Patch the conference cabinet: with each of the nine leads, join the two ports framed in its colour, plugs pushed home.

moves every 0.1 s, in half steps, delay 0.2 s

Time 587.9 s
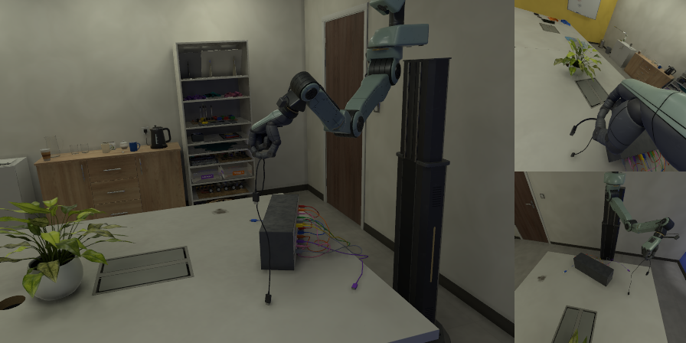C514 R498565557487598484423500564000t522548629i525563631m508554576r487552567e579549611

hold
hold
hold
hold
hold
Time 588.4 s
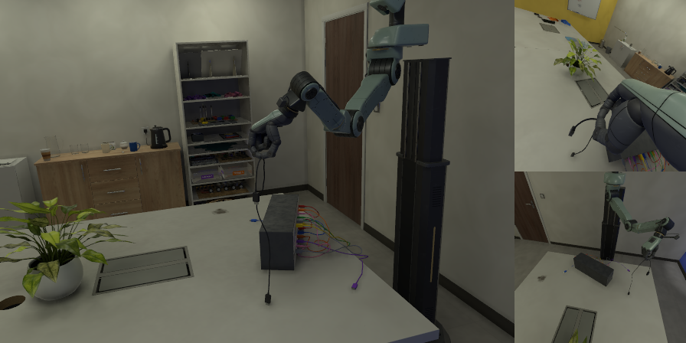C514 R498565556487598484423500564000t522548629i525563631m508554576r487552567e579549611

hold
hold
hold
hold
hold
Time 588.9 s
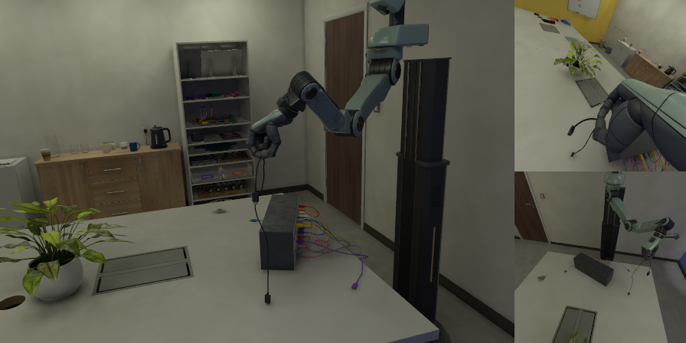C514 R498565556487598484423500564000t522548629i525563631m508554576r487552567e579549611

hold
hold
hold
hold
hold
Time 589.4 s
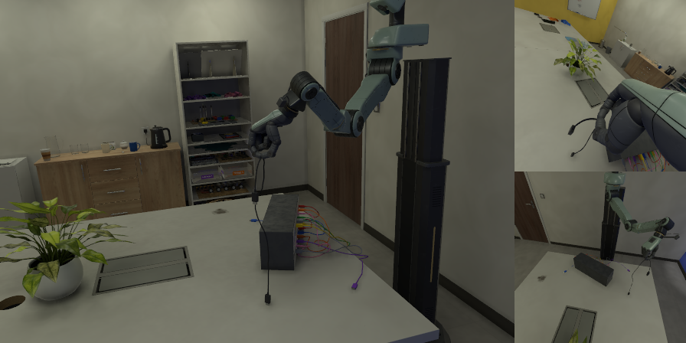C514 R498565556487598484423500564000t522548629i525563631m508554576r487552567e579549611

hold
hold
hold
hold
hold
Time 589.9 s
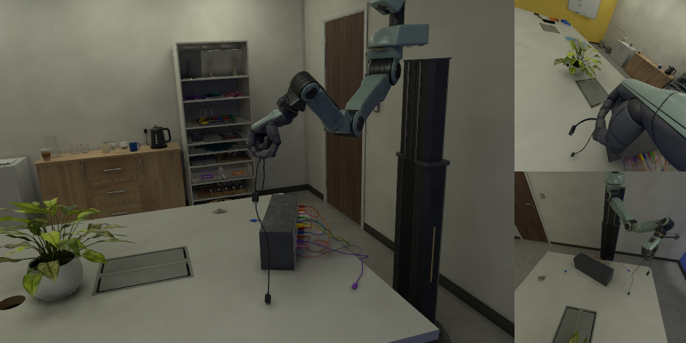C514 R498565556487598484423500564000t522548629i525563631m508554576r487552567e579549611

hold
hold
hold
hold
hold
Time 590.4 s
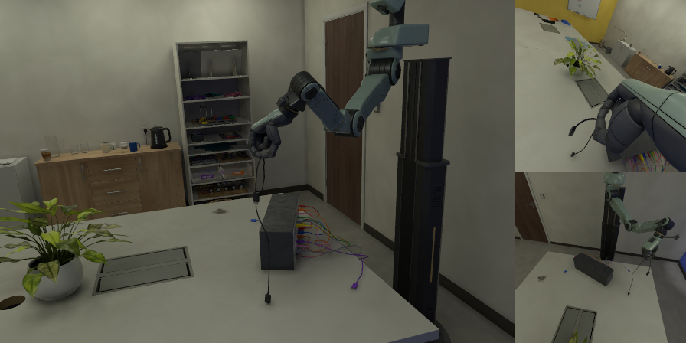C514 R498565556487598484423500564000t522548629i525563631m508554576r487552567e579549611

hold
R507508508
R513518517
R520528525
R526534532
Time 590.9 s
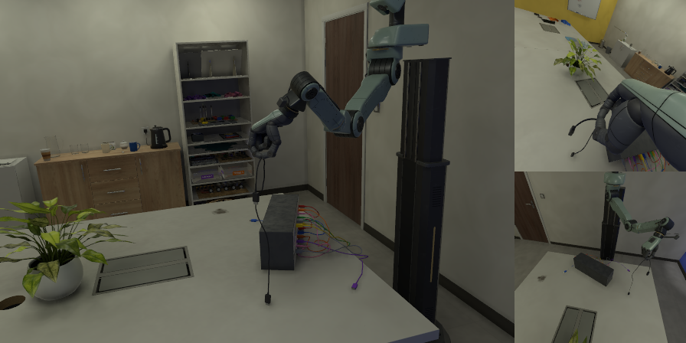C514 R499567558487598483423500564000t522548629i525563631m508554576r487552567e580552612

R532542536
R532544538
R533546540500498500500
R536550544
R538554545
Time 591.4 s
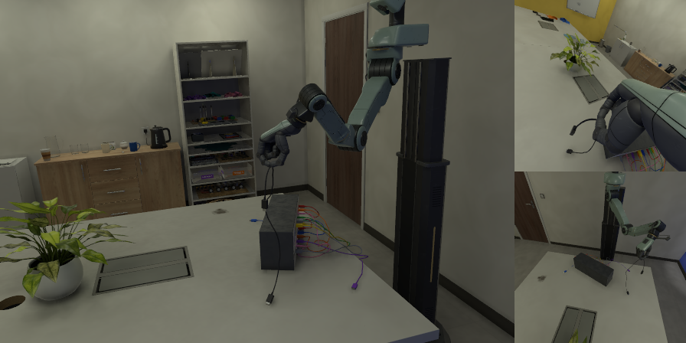C514 R508579568487598483422500563000t522548629i525563631m508554576r487552567e586569620

R540556544
R540556544
R540558544
R540560544500500500500
R540560544
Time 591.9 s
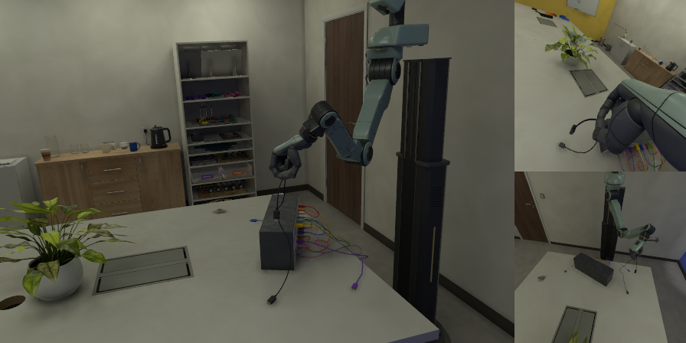C514 R518592579487598483422500563000t522548629i525563631m508554576r487552567e597585633

R539560541
R539562539
R539564539502498499500
R540564536
R539566532500500500500
